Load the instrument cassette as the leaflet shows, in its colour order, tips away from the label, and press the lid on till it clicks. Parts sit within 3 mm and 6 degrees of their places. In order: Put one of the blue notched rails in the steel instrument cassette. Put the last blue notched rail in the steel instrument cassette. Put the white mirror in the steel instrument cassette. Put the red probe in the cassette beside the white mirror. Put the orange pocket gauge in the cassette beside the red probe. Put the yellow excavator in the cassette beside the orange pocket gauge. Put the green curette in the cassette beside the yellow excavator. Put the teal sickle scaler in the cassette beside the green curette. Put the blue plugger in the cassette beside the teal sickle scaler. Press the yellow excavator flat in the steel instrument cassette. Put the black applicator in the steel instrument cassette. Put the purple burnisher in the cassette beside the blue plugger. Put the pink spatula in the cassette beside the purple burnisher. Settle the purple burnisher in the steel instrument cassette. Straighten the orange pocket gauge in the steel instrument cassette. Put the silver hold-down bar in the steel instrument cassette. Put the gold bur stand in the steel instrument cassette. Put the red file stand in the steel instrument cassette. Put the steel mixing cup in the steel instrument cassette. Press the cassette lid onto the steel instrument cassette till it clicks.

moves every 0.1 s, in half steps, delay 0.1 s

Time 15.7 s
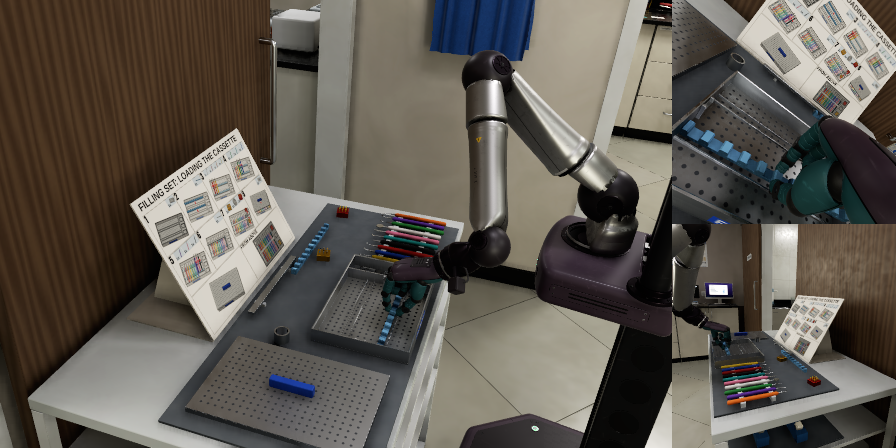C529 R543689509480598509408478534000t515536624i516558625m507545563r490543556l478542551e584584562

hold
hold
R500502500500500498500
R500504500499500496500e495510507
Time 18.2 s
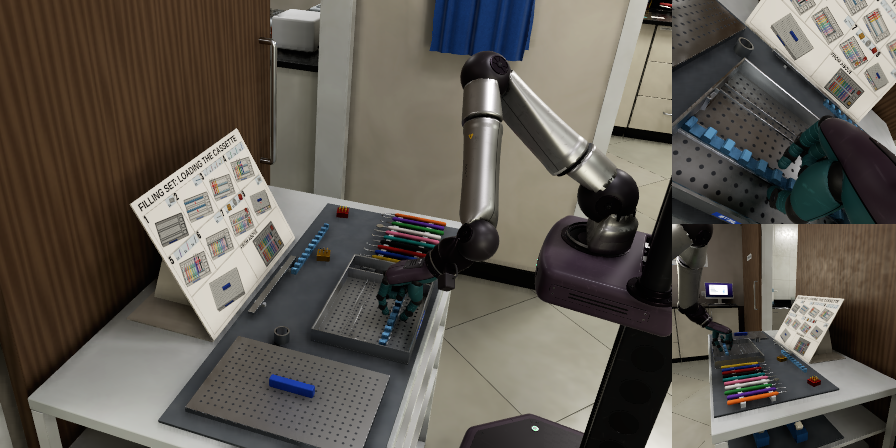C529 R543691509492599507407491535011t515529624i515566626m507543569r490541561l478540556e584586565

R502496502m499500502r500500502l500500502
R502478502m499500502
R499460506r500500502
R485448529498500500500m500500502r500500502l501500501
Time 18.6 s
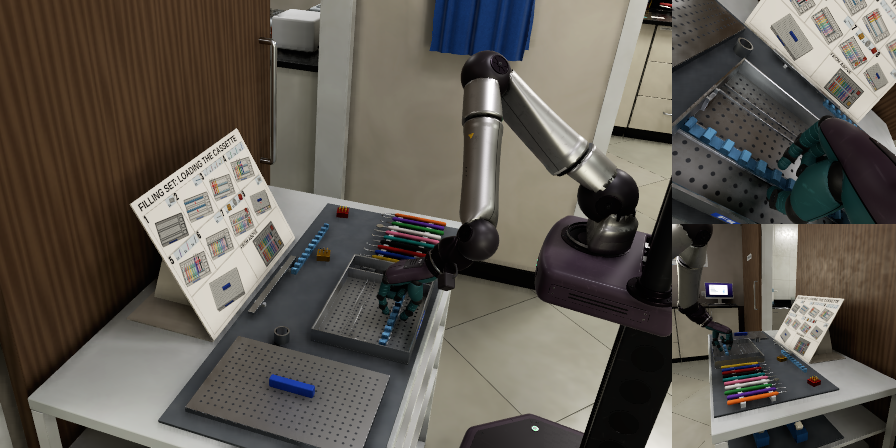C529 R543690509492599507407491535010t515529624i515565626m506543572r490541563l478539558e586584566

R467450556498500498500e552470552
R448466584e550482568
R437482602497500496500r500499501l500500501
R430494612497500496500
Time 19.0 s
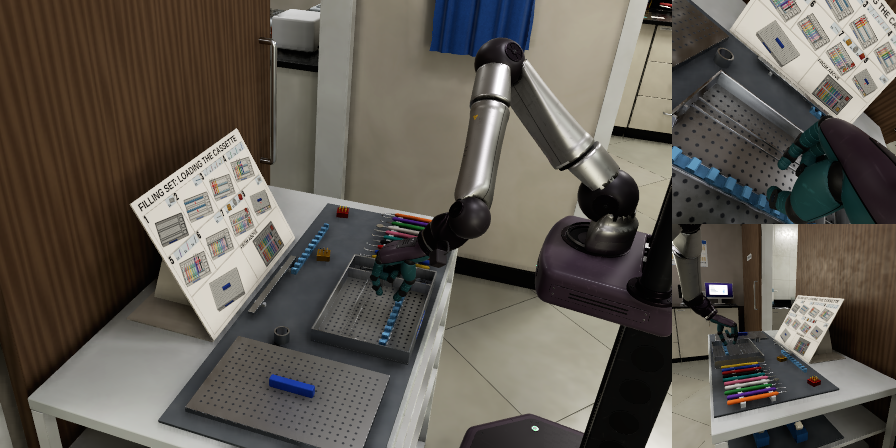C529 R537682518493600506407492535010t515529624i515565626m506543574r490541565l479539559e595580575

R431498614497500496500
R430498614495500497500e531514562
R430498614e526520558
R431498616496500499500e522524555
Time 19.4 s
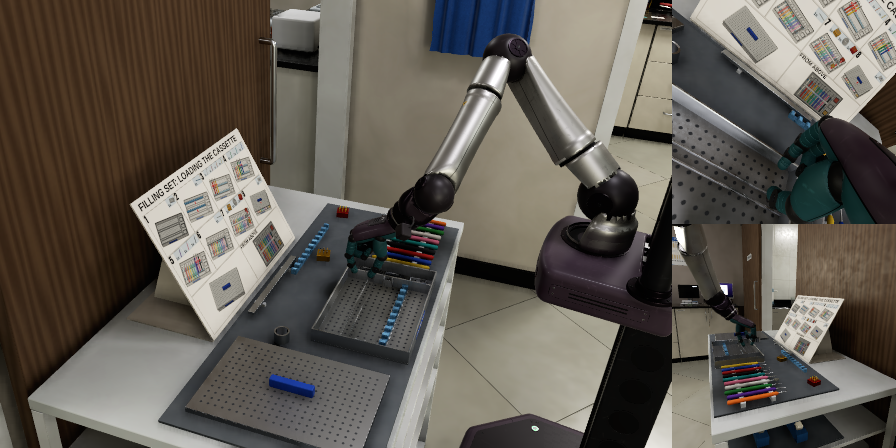C529 R525682537496600504407495535010t515529624i515565626m506543574r490540566l479539560e600582586

R432498613498500498500e516526548
R432498613497500496500e512528543
R430498614497500496500e505534542
R432498611e501540538
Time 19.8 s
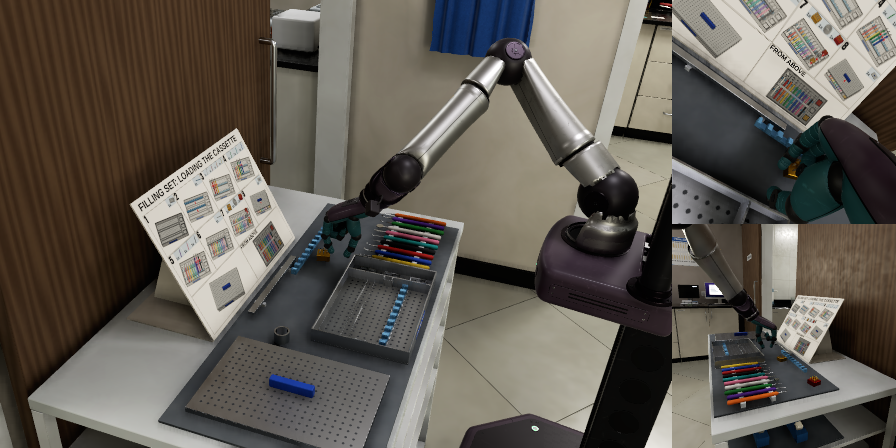C529 R512682556498600502406498535010t515529624i515565626m506543574r490540566l479539560e602586594

R435500605498500498500
R451514582
R467526556
R485526529500500500500
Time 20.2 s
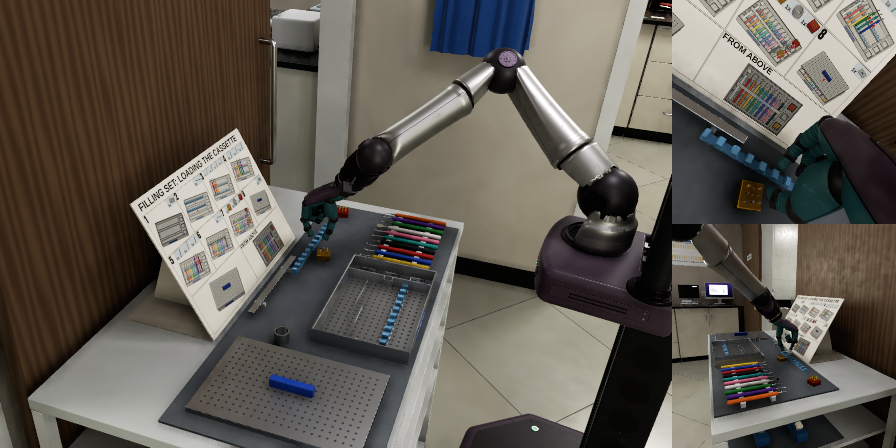C529 R502684573500600501406500535010t515529624i515565626m506543574r490540566l479539560e601593598

hold
R500502502
hold
hold
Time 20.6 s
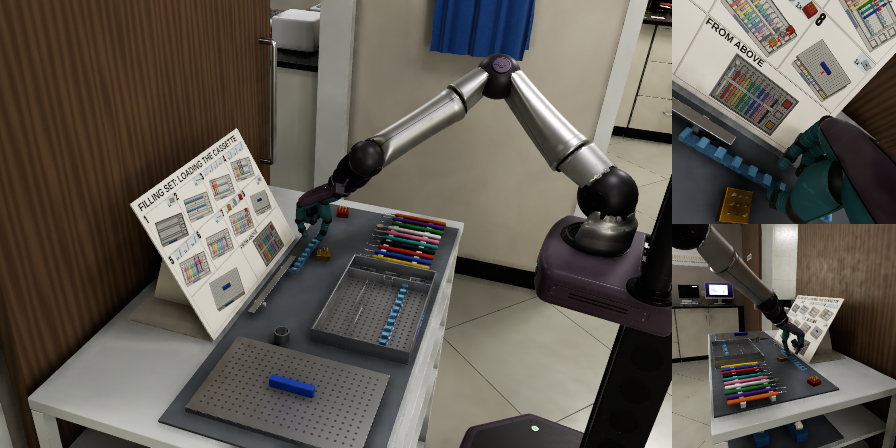C529 R500686575500600500406500535010t515529624i515565626m506543574r490540566l479539560e600595599

R502512500
R502524500
R502534500498500500500
R502530500
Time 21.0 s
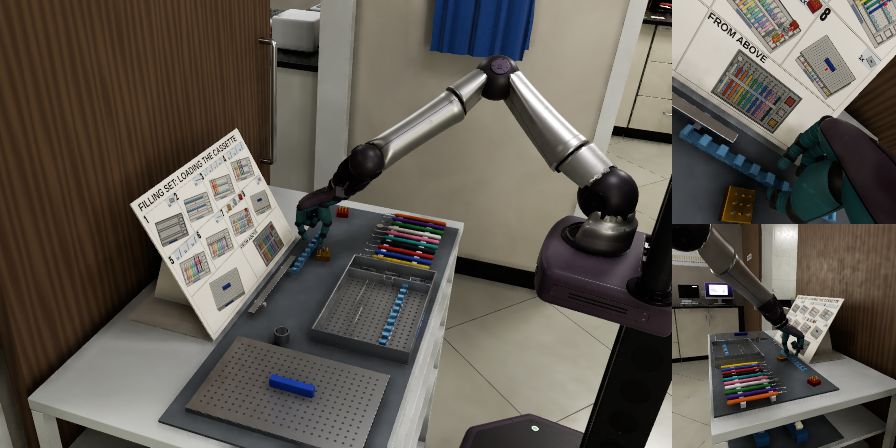C529 R500690575500600500406500535010t515529624i515565626m506543574r490540566l479539560e599596599

R502520500
hold
hold
hold
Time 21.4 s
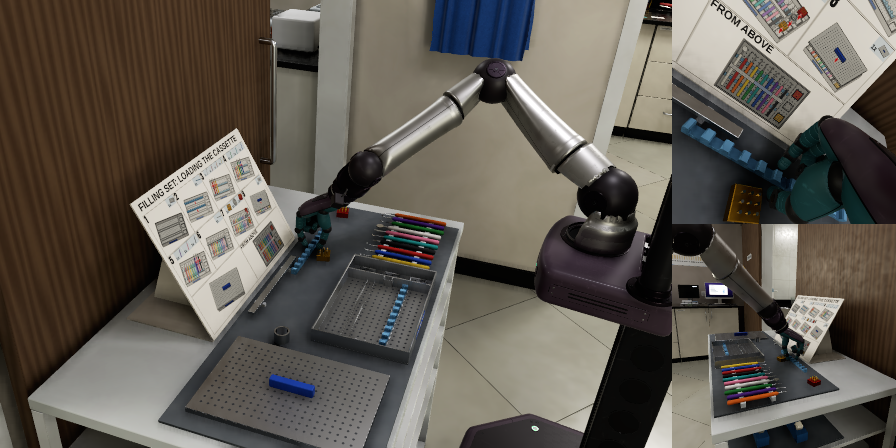C529 R500692575500600500406500535010t515529624i515565626m506543574r490540566l479539560e598597599

hold
Rt500504500i500494500
R502498500
Rt500504500i501494500
Rt500504500i501493500
Rt500504500i501494500
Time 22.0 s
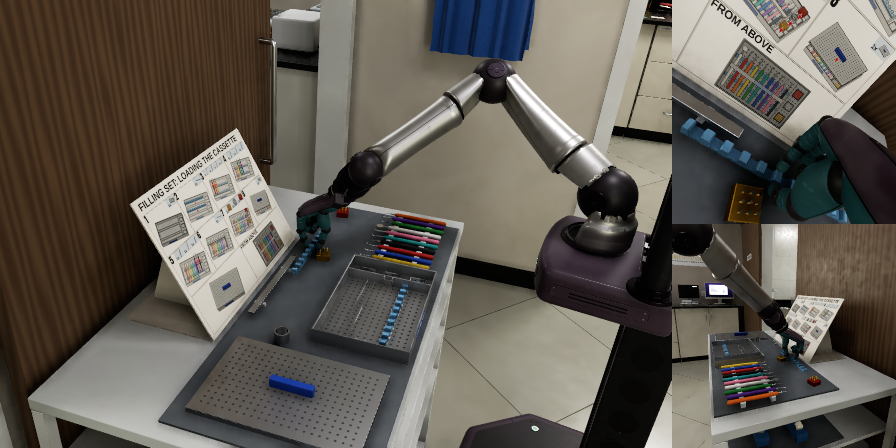C529 R500692575500600500406500535004t515533624i516559626m506543574r490540566l479539560e598597599

Rt500504500i500498499
Rt500504499i501493498l500500499
Rt501508497i502489496m500500498r500500498l500500498
Rt501512495i502485494m500500497r500500497l501500497
